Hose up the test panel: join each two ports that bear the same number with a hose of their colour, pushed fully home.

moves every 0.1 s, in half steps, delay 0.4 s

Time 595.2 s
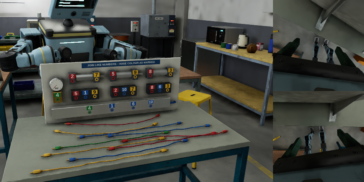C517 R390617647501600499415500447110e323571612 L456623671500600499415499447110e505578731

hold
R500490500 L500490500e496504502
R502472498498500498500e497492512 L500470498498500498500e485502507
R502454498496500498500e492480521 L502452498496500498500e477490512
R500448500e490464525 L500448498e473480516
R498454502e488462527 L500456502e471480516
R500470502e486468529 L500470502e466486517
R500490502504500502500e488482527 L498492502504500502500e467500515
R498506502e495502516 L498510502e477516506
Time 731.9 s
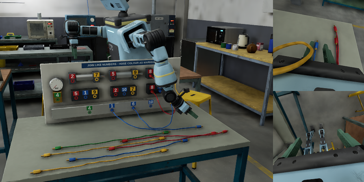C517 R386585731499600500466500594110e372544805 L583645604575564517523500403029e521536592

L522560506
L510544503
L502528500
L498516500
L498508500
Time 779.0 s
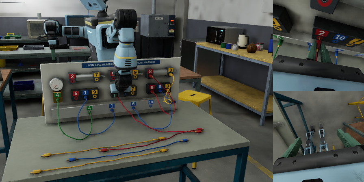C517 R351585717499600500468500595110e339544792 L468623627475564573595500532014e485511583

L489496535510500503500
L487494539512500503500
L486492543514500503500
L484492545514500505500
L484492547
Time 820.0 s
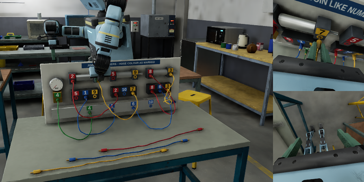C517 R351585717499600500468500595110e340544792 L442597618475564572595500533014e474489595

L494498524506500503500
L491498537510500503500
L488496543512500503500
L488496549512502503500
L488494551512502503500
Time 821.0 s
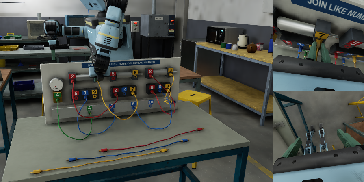C517 R352585716499600500468500595110e340544792 L441597620475563574595500532014e474489595

L488494551
L485494555
L485494555514500503500
L485494553
L491496533508500503500
L497498514502500500500
L500500504500500500500
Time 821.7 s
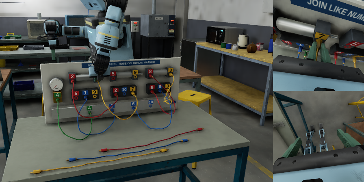C517 R352585716499600500468500595110e340544792 L441597621476564573595500532014e474489595

L500500498500500500500
L500500498
hold
hold
hold
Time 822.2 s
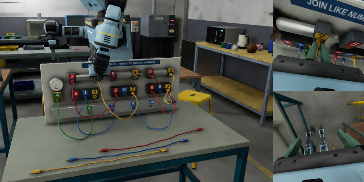C517 R351585718499600499468500595110e340544792 L441597621476565572595500532014e474489595

L500500498500500500513
L500500500
L500500502
L500498500
L505486484e495490510
L513476463500498500500e499482516
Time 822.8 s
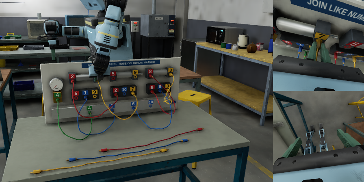C517 R351585718499600500468500595110e340544792 L441597621476564573595500532015e474489595

L519484439500488500500e511496507
L523500422500476500500e523514492
L523520422500468500500e526528480
L522536430500464500500e528536474
L520544435500464500500
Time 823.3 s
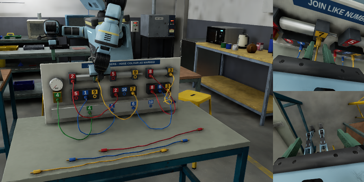C517 R351585717499600500468500595110e339544792 L443594617475564572595500532027e474487597

L517544439500464500500
L517546439498464500500
L517546439498464500500
L517544439500464500500
L515546437500464498500
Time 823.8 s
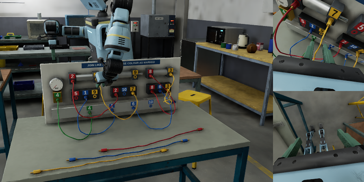C517 R351585717499600500468500595110e340544792 L448600596455564563581500558027e481495592

L515546437498464498500
L517544439498464500500
L517544439498464500500
L517546437498464500500
L517546437498464500500
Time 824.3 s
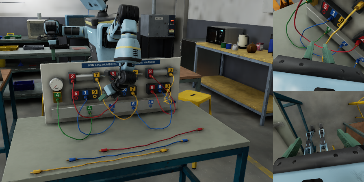C517 R351585717499600500468500595110e340544792 L453613579437564544556499583027e488507586

L517546437500464500500
L519544437500462498500
L517544437498462498500
L517544437498464500500
L517544439498466500500
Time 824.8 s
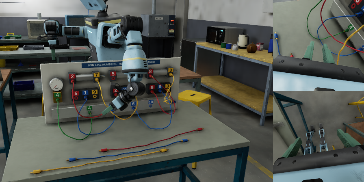C517 R351585717499600500468500595110e340544792 L458625562425564519525500597027e492520582

L517540447498468500500
L514534455500472500500
L511524465500480500500
L508516477500486498500
L503508488498492498500
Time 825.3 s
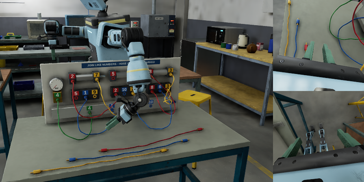C517 R351585717499600500468500595110e340544792 L462638544423564493491500600027e492533579

hold
L500500500
hold
L498502500
L492516497
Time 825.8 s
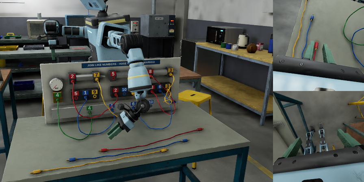C517 R351585717499600500468500595110e340544792 L465644536426564480474500597027e492540578

L484534497
L478554496
L474566496
L482560496500498500500
L494542497
L500526500
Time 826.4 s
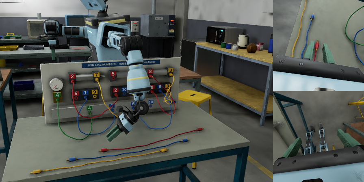C517 R351585717499600500468500595110e340544792 L463647535426564480474500597027e491543578

L502516500
L502508500
hold
hold
L500504500500500498474
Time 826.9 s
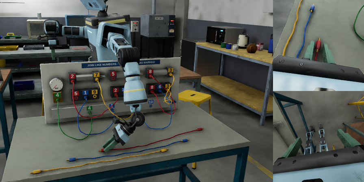C517 R351585717499600500468500595110e340544792 L459661534426564479473500596027e488557578

hold
hold
L500502498500500500500
hold
hold
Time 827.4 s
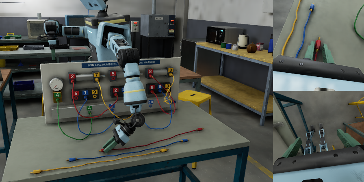C517 R351585718499600499468500595110e340544792 L459661535426564479473500596017e488557578

hold
L502480500
L506456504500502500500
L506430519500512500500
L505416539502524500500
L502418550502532500500
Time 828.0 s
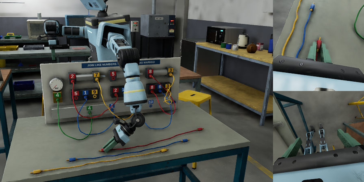C517 R351585718499600500468500595110e340544792 L460661535426564479473500596014e488557578

L499426556500536500500
L499432558500536502500
L497434560502536502500
L497436560502538500500
L499438558502538500500
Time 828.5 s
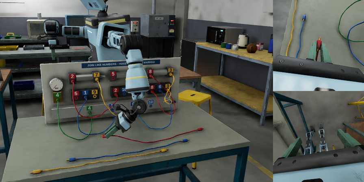C517 R351585718499600500468500595110e340544792 L461643542424565490488500599014e492539578

L499438558502536500500
L497436558502536500500
L499436558502538500500
L499438558502538502500
L497438556502536502500
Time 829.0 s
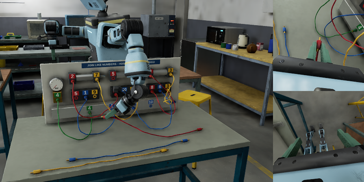C517 R351585717499600500468500595110e340544792 L461626558425565516522500598014e492521582

L499438556502536500500
L501442558500536500500
L503446558500536500500
L507454561502536500500
L511466563502536500500
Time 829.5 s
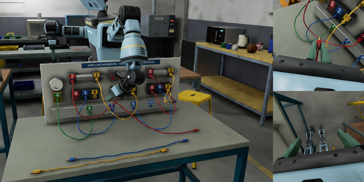C517 R351585717499600500468500595110e340544792 L460608574435564541553500585014e488505587

L518480568502536500500
L524492570502536500500
L528504577502536500500
L527514583500534500500
L515514580500524500500
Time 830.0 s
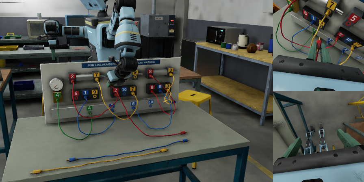C517 R351585717499600500468500595110e340544792 L462595591453565560579500561014e483492595

L500510572500514500500
L491506555
L491502537
L494500518500500500500
hold
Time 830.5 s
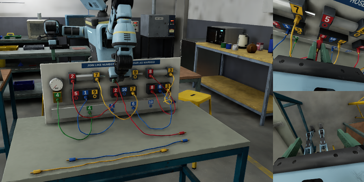C517 R351585717499600500468500595110e340544792 L468596612473564572594500535014e480488597

hold
hold
hold
hold
hold
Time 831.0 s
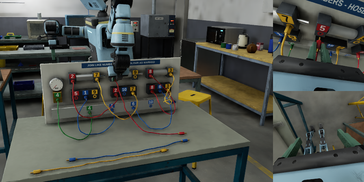C517 R351585717499600500468500595110e340544792 L466597621475564573595500532014e480487598

L497502506
L497502514
L497500514
L497498512
L495500512
L495500512
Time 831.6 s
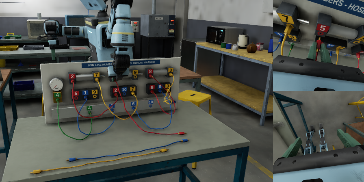C517 R351585717499600500468500595110e340544792 L466597622475564573595500532014e480487598

L495500514
L495500514
hold
hold
L495500514
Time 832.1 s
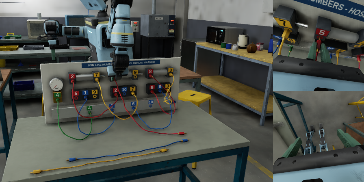C517 R351585717499600500468500595110e340544792 L465597625475564573595500532014e480486599

L497500514504498502500
L497500510
L497500510502500500500
hold
L497500512502500500500
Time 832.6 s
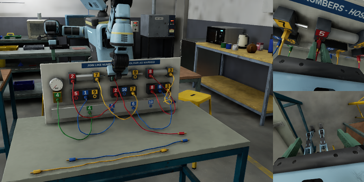C517 R351585717499600500468500595110e340544792 L465597626476565572595500532014e479486599

L492498523506500503500
L489498537508500503500
L486496545510500503500
L484496551512500503500
L483496553512500503500
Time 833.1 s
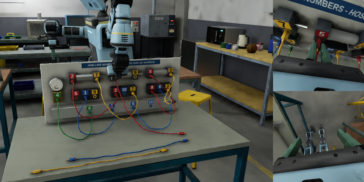C517 R351585717499600500468500595110e340544792 L465597626475564572595500533014e480486599

L484494549512500503500
hold
L484496549
hold
hold
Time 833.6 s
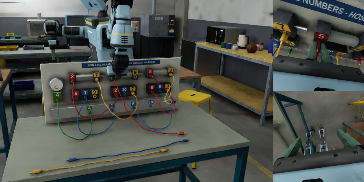C517 R352585716499600500468500595110e340544792 L464597628475563574594500533014e480486599

L483496555516500505500
L481496559519500508500
L481496561516498505500
L481494561510496503500
L481494561508498503500
L481494559506504503500
L479494558512508503500
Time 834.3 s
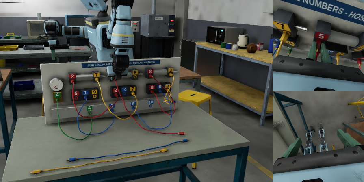C517 R352585716499600500468500595110e340544792 L464598628474562574594500533014e480487599

L479496558520508506500
L479496558520504506500
L483496557516498505500
L489498537508496503500
L494498518502498500500
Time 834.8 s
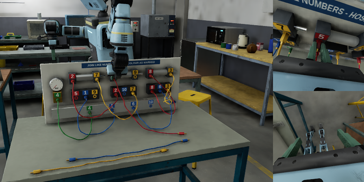C517 R352585716499600500468500595110e340544792 L464597628476565572595500532014e479485601

L497500508500500500500
L498500504500500500500
L498502502
hold
hold
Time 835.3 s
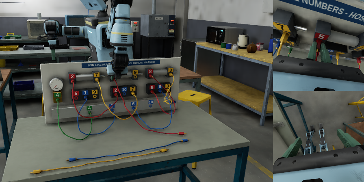C517 R351585717499600500468500595110e340544792 L464597628475565572595500532014e479485600

hold
L500500502500498500512
hold
L498500502500500500500
L500498498
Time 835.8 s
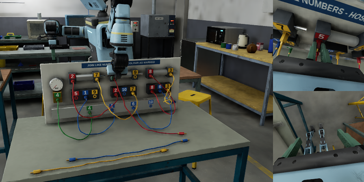C517 R351585718499600500468500595110e340544792 L464597628475564572595500532014e479486600

L506486482
L515476465500502500500
L534482453500512500500
L553496448500524500500
L560514455502532500500
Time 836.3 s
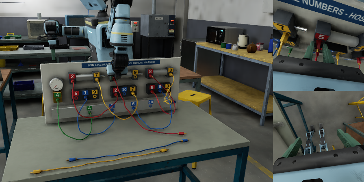C517 R351585717499600500468500595110e340544792 L464597628475564573595500533026e480486600

L559526465502536500500
L559532473500536500500
L558534477500536500500
L556536479500536500500
L558536477500538500500
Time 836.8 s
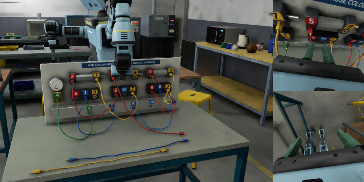C517 R351585717499600500468500595110e340544792 L476596616489564576599500514026e478487598

L558536477500538500500
L556536477500536500500
L556536477498536500500
L558536477500536500500
L556534477500536500500
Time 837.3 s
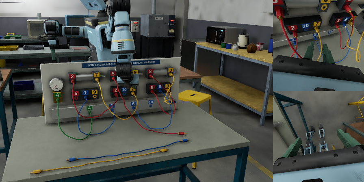C517 R351585717499600500468500595110e340544792 L492606609516564575598501479026e477496590

L556534477500536500500
L556536477500536500500
L556536477500536500500
L556534477498536500500
L556534475498536500500
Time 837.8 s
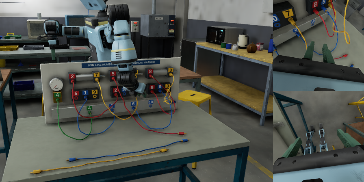C517 R351585717499600500468500595110e340544792 L508616603540564565585501447026e476505584

L554536475500536500500
L554536477500536500503
L556536477500536500500
L556534477500538500500
L556534477500538500500
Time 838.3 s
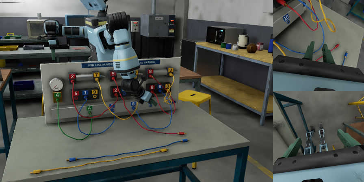C517 R351585717499600500468500595110e340544792 L524626596560564548562500422026e475515579

L554536477500536500500
L554536475500536500500
L554534475500536500500
L548530478500532502500
L540524481500528500500
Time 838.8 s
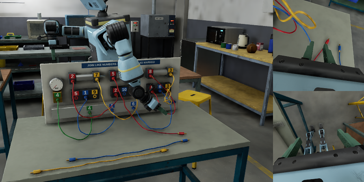C517 R351585717499600500468500595110e340544792 L539636590573564524531501405029e475526576

L531518487500522500500
L521514490500514500500
L508508495500508500500
L502502498
hold
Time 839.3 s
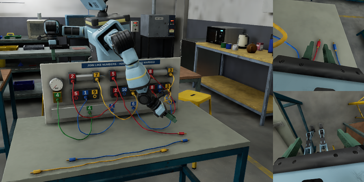C517 R351585717499600500468500595110e340544792 L552644584577564502503500400029e481537575

hold
L510516499
L520534498
L528554498
L532564499
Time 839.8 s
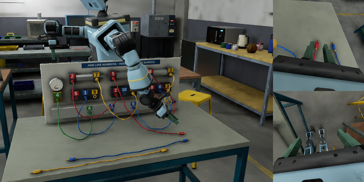C517 R351585717499600500468500595110e340544792 L554646583577564498497500400029e483539576

L522558500
L508544499498502500500
L502528498
L500516500
hold
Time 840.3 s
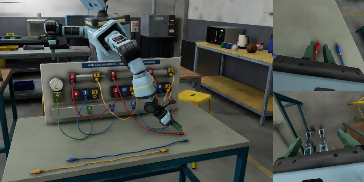C517 R351585717499600500468500595110e340544792 L561658582577564499498501400029e490549578

hold
L500506500502500502500
hold
hold
L500506500500500502471
hold
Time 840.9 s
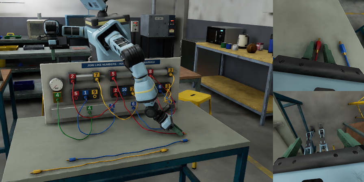C517 R351585718499600499468500595110e340544792 L561663582577563497497500400029e494555580

hold
hold
hold
hold
L501504506
hold
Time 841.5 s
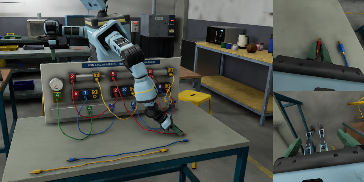C517 R351585717499600500468500595110e340544792 L561663581577564497496499400014e494555580

hold
L498482504
L490458503502496500500
L463440491502488500500
L435436486500478500500
L415446483500470500500
L407458482500466498500
L401466482500464498500
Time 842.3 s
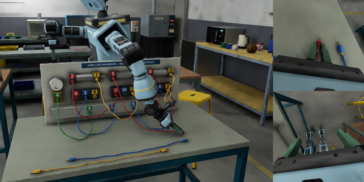C517 R352585717499600500468500595110e340544792 L560658582577564498497500400014e492551578

L399468483500462500500
L399470483500462500500
L401470484500462500500
L401470482500462500500
L401468482500462500500
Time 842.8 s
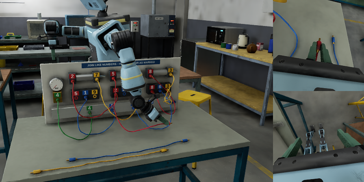C517 R351585717499600500468500595110e340544792 L537645577575564519524500403014e480535575

L401468482500462500500
L399470481498462500500
L401470484498462500500
L401470484500462500500
L401470482500462500500
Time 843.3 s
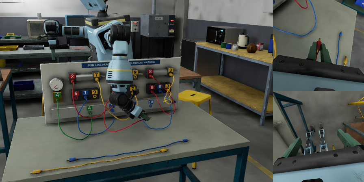C517 R351585717499600500468500595110e340544792 L510635573563564544557500418014e478529576

L399470481500462500500
L399470481500464500500
L401472484500464500500
L401474488500462500500
L402476494500462500500
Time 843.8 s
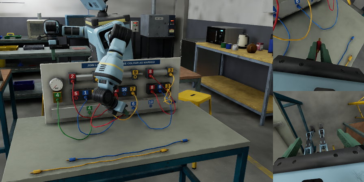C517 R351585717499600500468500595110e340544792 L482626568543564563583500444014e479531576

L407482508498462500500
L410490524498462500500
L412498545500464500500
L418506563500464502500
L425514576498464502500
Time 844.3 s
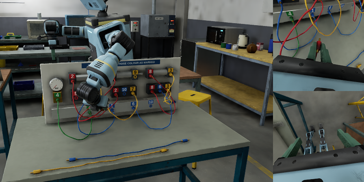C517 R351585717499600500468500595110e340544792 L454618564519564575597500475014e481540575

L431518580498466500500
L435518585500468500500
L439516585500472502500
L449512578500480502500
L464510569500488502500
